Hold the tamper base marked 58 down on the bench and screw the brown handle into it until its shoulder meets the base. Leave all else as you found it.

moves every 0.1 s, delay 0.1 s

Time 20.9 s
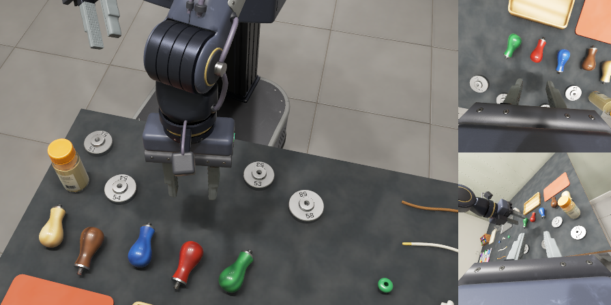C555 R453630391524534409429570507035e436541478 L480653337498599484401500511045e512564410

R502494494469501488500 L434507489498506500500
R501495495472500488500 L441511490498506500500
R501495497475500489500 L449514492498505500500
R500496498480500492500 L464516495498504500500
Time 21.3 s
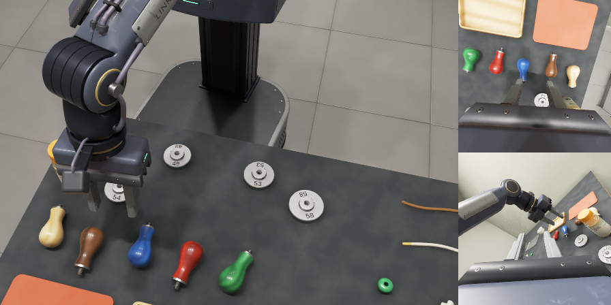C555 R454627388525490404441577477035e439558456 L453657332497598482402500520045e495579406

R500497499486500495500 L480516497
R500498500492500497500 L492509499499501501500
hold
R500500501
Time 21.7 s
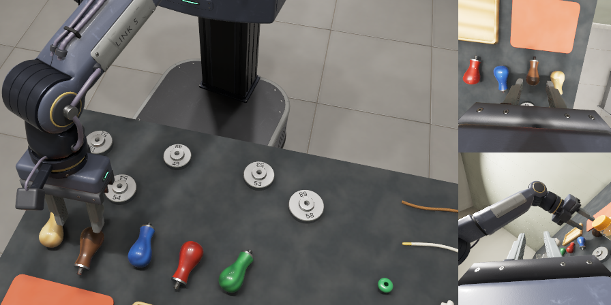C555 R453626388523472407446576464035e439565450 L445663331496598481403500523045e491584405

hold
hold
hold
L501499502
L502499502
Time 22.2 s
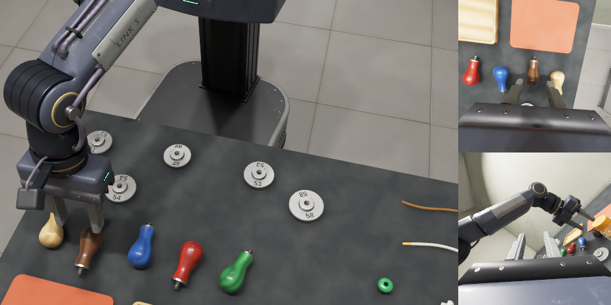C555 R453627388523472407446576464035e439565450 L445663331495598481403500523045e492584405

hold
hold
hold
L501512501
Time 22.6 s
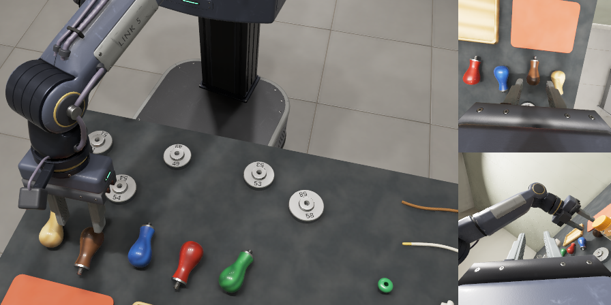C555 R454627388523472407446576464035e439565450 L446663331496598481403500523045e492584405

L502525500
L502531501500499500500
L501529501500499500500
L501523501
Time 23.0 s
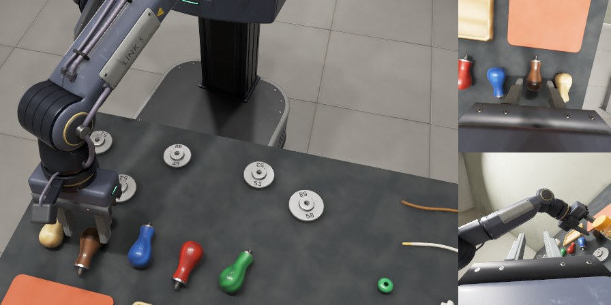C555 R453627388523472407446576464035e439565450 L446675331496598481402500522045e491589403

L500515501
L500506501
hold
hold
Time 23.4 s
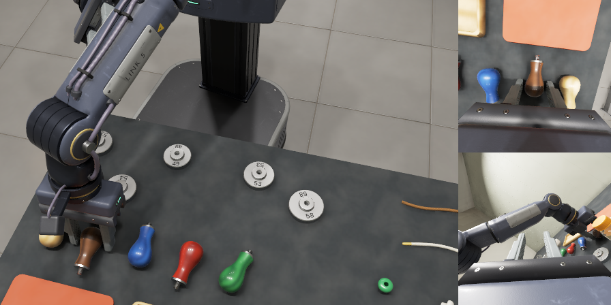C555 R454627388523472407446576464035e439565450 L447679331496598481402500522045e490592402

L500499502500500500460
L500499502500500500460
L499499501500500500460
L500499501500500500460
L500499501
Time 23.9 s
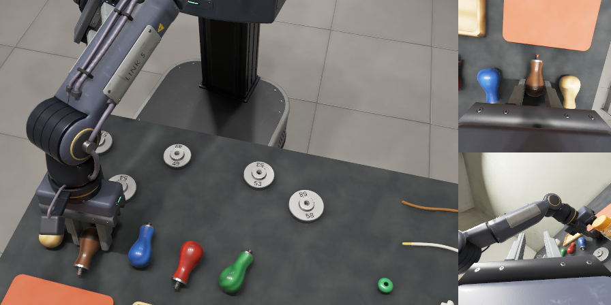C555 R453627388523472407446576464035e439565450 L446679331496598481402500522034e490592402

hold
hold
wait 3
R510503499 L500483501
R520506496 L501468502500498500500
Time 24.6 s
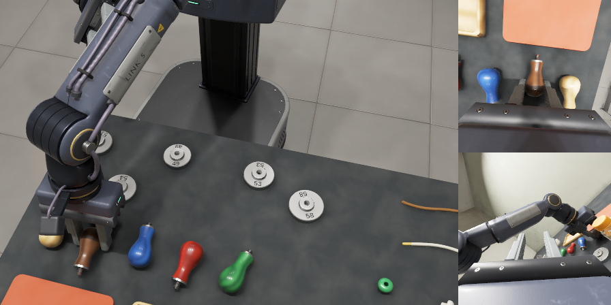C555 R455627387523472407446576464035e440565450 L447677331496598481402500522034e491591403

R530509494 L503459504504490503500
R534512492e522514494 L508460509509479506500
R537513491 L520457516514468507500
R538512490 L532453525518461507500
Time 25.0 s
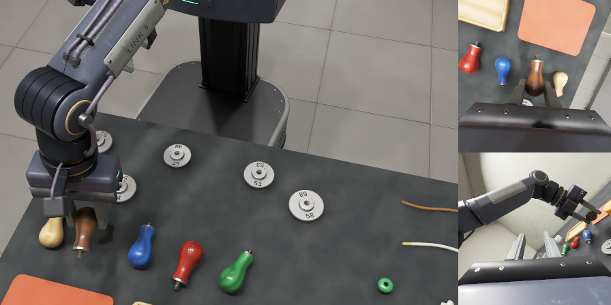C555 R469632383523472407446576464035e449571447 L450659334493599491401492493034e495582404

R537512490 L542457532520458506500
R537511488 L547462536521456504500
R536511486 L551469538522457500500
R535509485e519515498 L553473539523458498500
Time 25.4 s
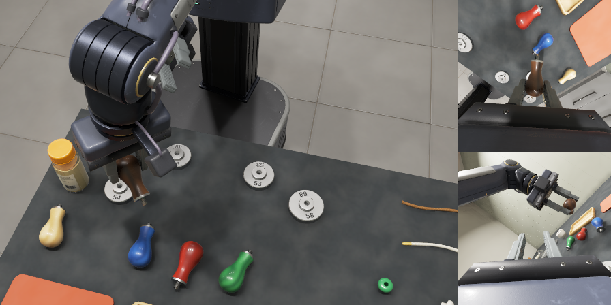C555 R485637377523472407446576464035e456578445 L470643348486598514425499434034e510566409

R530506484e517512500 L549479536521462496500
R526503484500499500500 L544483532519466494500
R517501485 L533487526516474494500
R509498488 L523491518512483496500
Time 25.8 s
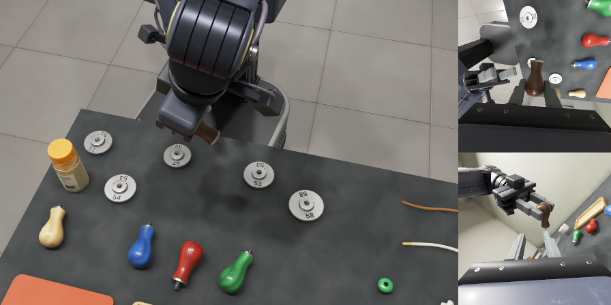C555 R496639370524472407446576463035e462583445 L488636360481593532464524410034e521559414

R503498494 L512496510506491498500
L504498505502497499500
hold
hold
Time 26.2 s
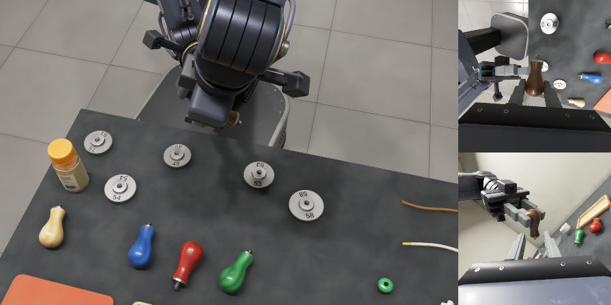C555 R497639368524472407446576463035e462583445 L491635363480591536472530409034e522558414

L500500501
hold
hold
R499499502 L499500501
hold
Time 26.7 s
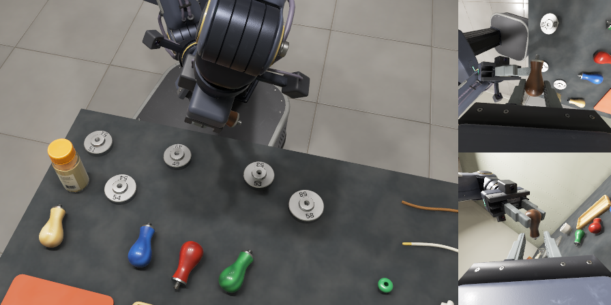C555 R496639368524472407446576463035e462583445 L491635362480591536472530409034e522558414

hold
hold
R503495488
R507491476
R506491475
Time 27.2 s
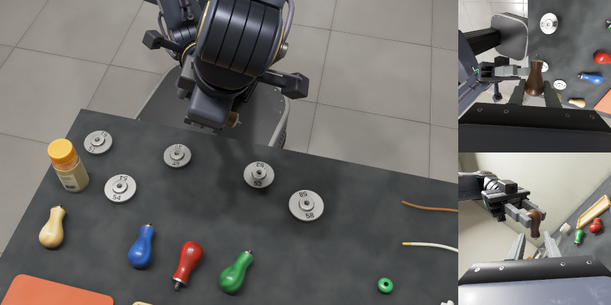C555 R497638365524472407446576463035e462584445 L491635362480591536472530409034e522558414

R504493482
R502495491
hold
R499499501
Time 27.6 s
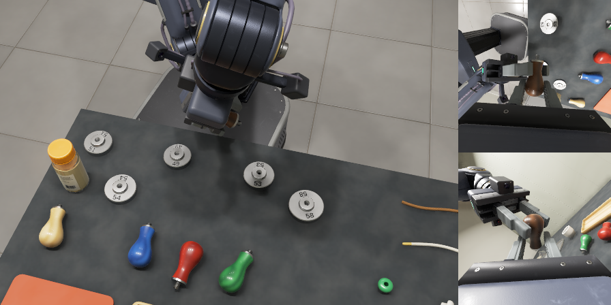C555 R499636358524472407446576463035e461584444 L491635362480591536472530409034e522558414

R499499501500500500464
hold
hold
hold
hold
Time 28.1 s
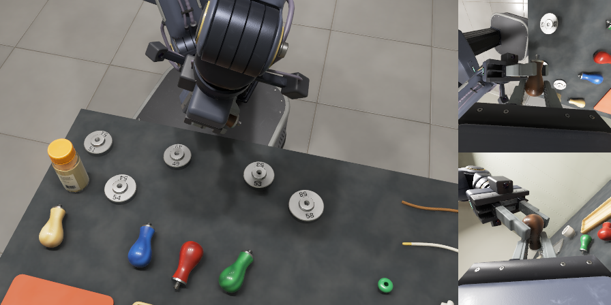C555 R499636358524472407446576463022e461584444 L491635362480591536472530409034e522558414

hold
hold
hold
L499499502500500500514
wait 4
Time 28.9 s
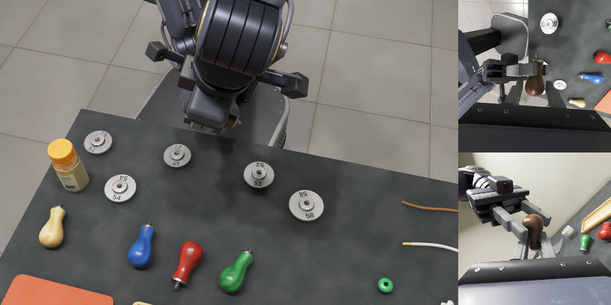C555 R499636358524472407446576463022e461584444 L491635363480591536472530409048e522558414

L500499501
R499500502501499504500 L500499501499501496500
R498502503503497510500 L500498501497503489500
R497504504505495517500 L500497501494506482500
